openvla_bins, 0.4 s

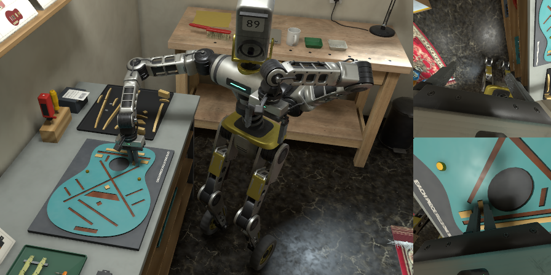R -310 96 1670, 4 79 62, -98 -7 16, 9. L 180 -20 1221, -3 77 64, -76 -43 48, 110. Base. Camera 1181, 3 -77 -64

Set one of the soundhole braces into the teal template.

130 131 128 132 121 137 0 128 128 128 128 128 128 255 128 128 128
